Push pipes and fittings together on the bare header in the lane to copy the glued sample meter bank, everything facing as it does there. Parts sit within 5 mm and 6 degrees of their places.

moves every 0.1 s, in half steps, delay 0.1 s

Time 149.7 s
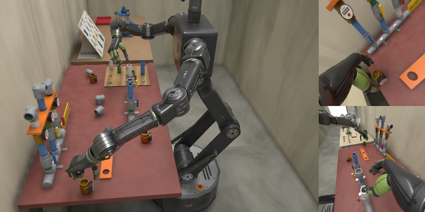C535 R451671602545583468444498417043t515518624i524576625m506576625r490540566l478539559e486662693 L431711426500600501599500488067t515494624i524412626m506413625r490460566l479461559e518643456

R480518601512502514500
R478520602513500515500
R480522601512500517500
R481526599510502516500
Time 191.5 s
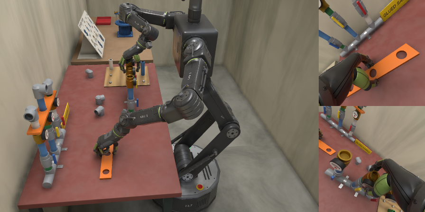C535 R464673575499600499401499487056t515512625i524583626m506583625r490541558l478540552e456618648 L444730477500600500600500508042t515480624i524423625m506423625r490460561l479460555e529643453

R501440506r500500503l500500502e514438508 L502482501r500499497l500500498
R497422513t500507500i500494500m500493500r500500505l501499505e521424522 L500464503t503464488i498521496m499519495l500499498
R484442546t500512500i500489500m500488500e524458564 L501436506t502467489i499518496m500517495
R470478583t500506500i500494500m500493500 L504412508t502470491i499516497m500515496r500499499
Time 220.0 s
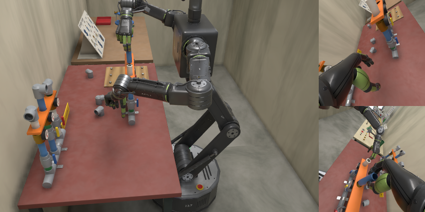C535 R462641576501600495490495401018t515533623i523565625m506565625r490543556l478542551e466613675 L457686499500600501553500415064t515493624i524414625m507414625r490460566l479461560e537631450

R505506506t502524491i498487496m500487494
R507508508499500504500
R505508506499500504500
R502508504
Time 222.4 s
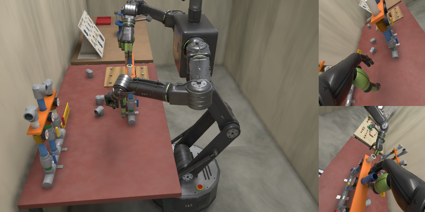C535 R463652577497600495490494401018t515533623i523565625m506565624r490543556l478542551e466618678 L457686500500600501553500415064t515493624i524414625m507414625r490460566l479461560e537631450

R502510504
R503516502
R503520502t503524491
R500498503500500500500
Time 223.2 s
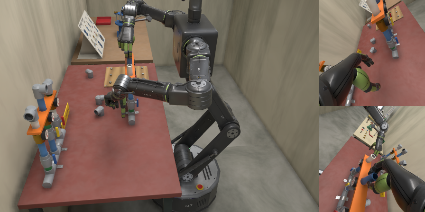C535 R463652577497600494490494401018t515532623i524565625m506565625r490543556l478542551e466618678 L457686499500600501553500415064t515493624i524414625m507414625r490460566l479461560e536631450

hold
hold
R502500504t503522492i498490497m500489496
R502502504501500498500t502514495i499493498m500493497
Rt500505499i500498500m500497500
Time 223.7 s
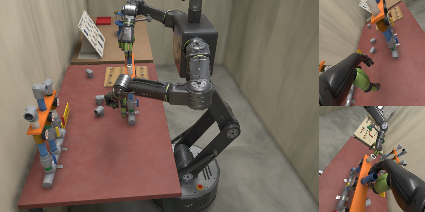C535 R463652577497600494490494401018t515532623i524565625m506565625r490543556l478542551e466618678 L457686499500600501553500415064t515493624i524414625m507414625r490460566l479461560e537631450

R502500501t500499500i500501500m500501500
R502498501t500497500i500503500m500503500
Rt500500499i500501500m500501500
R502496504t500499500i500502500m500502500
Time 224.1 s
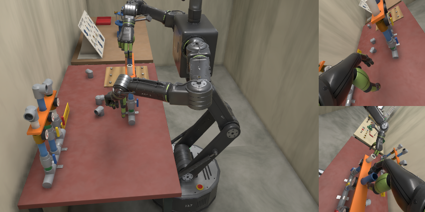C535 R463652577498600495490494401022t515530624i524567625m506567625r490543556l478542551e466618678 L457686500500600501553500415064t515493624i524414625m507414625r490460566l479461560e537631450

R502494504t500492500i500506500m500506500r500499501l500499501
R503484502t500489501i500510500m500509500r500497503
R503470502i500506500m500506500r500498506l501498505
R502444504t500494500l500499503
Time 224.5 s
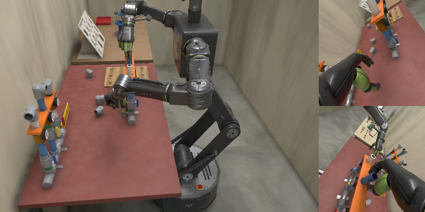C535 R463650577498600495490494401034t515524624i524573625m506573625r490541557l478541551e466617678 L457686500500600501553500415064t515493624i524414625m507414625r490460566l479461560e537631450

R501426511502502501500t500497500m500501500r500500503l501499506
R500448546502504501500i499500500r500500502
R500484581500506500500r500500502l501499504e544506564
R498512603501506498500r500500502e559524587
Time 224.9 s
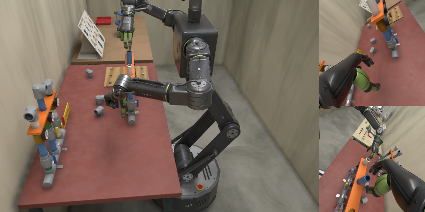C535 R463639581497600495488495401043t515518624i524575625m506576625r490540562l479540557e469613680 L457686499500600501553500415064t515493624i524414625m507414625r490460566l479461560e537631450

R499524606501506498500r500500502
R500534601501506498500r500500502
R499538596501506498500r500500502
R499540593503506500500
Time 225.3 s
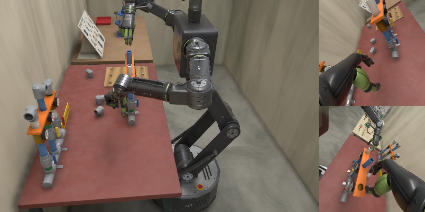C535 R462643603498600495483495402043t514518624i523575625m506576625r490540565l479539559e483620698 L457686500500600501553500415064t515493624i524414625m507414625r490460566l479461560e537631450

R499542593503506500500
R499548593503506500500
R500552591501506498500
R499556586501506498500
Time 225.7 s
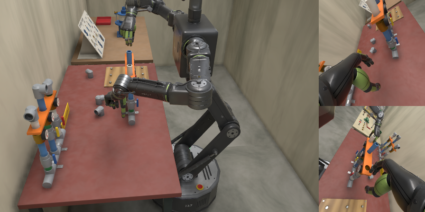C535 R461653623498600497479496402043t515518624i523575625m506576625r490540566l479539559e502626711 L457686500500600501553500415064t515493624i524414625m507414625r490460566l479461560e537631450

R497560582501506498500
R498566577503506500500
R501570574503506500500
R500574568501506498500
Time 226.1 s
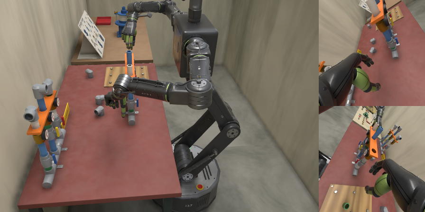C535 R461667641499600498474497403043t515518624i523575625m506576625r490540566l479539559e519628716 L457686500500600501553500415064t515493624i524414625m507414625r490460566l479461560e536631450

R499580563501506498500
R498586554503506500500
R499590547503506500500
R499592537503506500500
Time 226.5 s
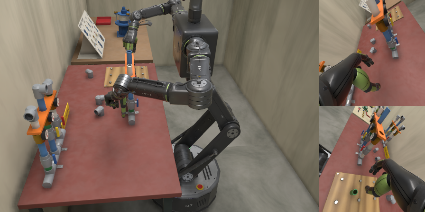C535 R461685655500600499470499405043t515518624i523575625m506576625r490540566l479539559e528628718 L457686500500600501553500415064t515493624i524414625m507414625r490460566l479461560e536631450

R500592526501506498500
R500582516500506500500
R501566508502506501500
R502544504
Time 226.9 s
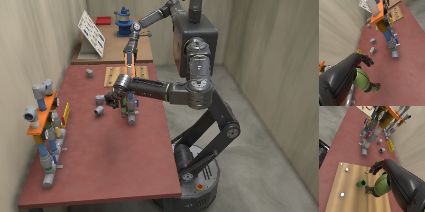C535 R460705662501600500466500406043t515518624i523575625m506576625r490540566l479539559e526629717 L457686500500600500553500415064t515493624i524414625m507414625r490460566l479461560e536631450

R502526501
R503512500
hold
hold
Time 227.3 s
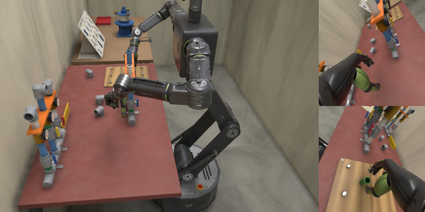C535 R460712662500600501465501406043t515518624i523575625m506576625r490540566l479539559e524630717 L457686500500600500553500415064t515493624i524414625m507414625r490460566l479461560e536631450

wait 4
R500498497
hold
hold
hold
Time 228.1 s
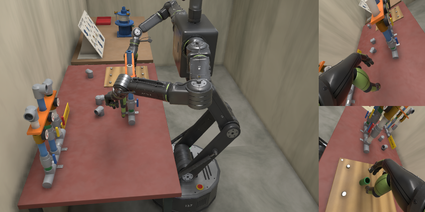C535 R460712662500600501465501406043t515518624i523575625m506576625r490540566l479539559e524630717 L457686500500600501553500415064t515493624i524414625m507414625r490460566l479461560e536631450

R500504497
R497514498
R497526498
R498534499
R501534498
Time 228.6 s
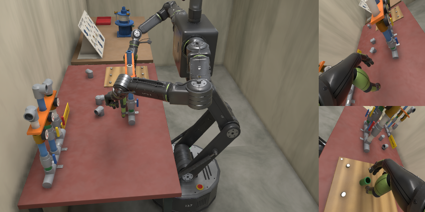C535 R459715662500600501465501406043t515518624i523575625m506576625r490540566l479539559e522632717 L457686500500600501553500415064t515493624i524414625m507414625r490460566l479461560e536631450

R503528500i500501500
R503518500t501508499i500497500m500497499r500500499
R500508500499502502500t500503500i500498500m500497500r500501500
R500502500t501511498i500495499m500495499r500500499l500500499
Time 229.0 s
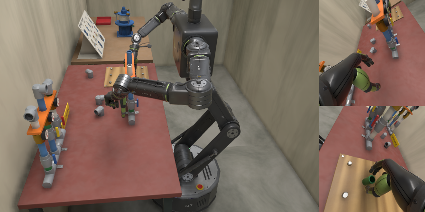C535 R459722662501600501465501406042t515519624i523575625m506576625r490540566l479539559e520634716 L457686500500600500553500415064t515493624i524414625m507414625r490460566l479461560e536631450

R503500500500500500500t500498501i500500501m500499501r500500501l500500501
Rt501507499i500497500m500497500r500500499l500500499
Rt500495501i500501501m500501501r500500501l500500501
hold
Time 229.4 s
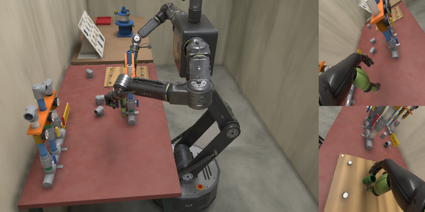C535 R459723662500600500464500407034t515524624i523573625m506572625r490540566l479539559e519634716 L457686500500600501553500415064t515493624i524414625m507414625r490460566l479461560e536631450

hold
Rt500502500i500499500m500499500
Rt500510499i500495499m500495499r500500498l500500498
Rt500505499i500497499m500498499r500500499l500500499
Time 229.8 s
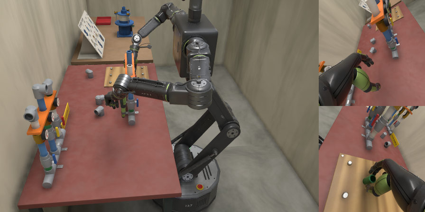C535 R459723661500600500464500407036t515521624i523573626m506572625r490540566l478539560e519634716 L457686500500600501553500415064t515493624i524414625m507414625r490460566l479461560e536631450

Rt501511498i500493499m500494499r500500497l501500498
Rt500499500i500500501m500500501r500500501l501500501
Rt500507499i500497500m500496500r500500499l501500499
Rt499498501i500501500m500501500r500500502l500500501
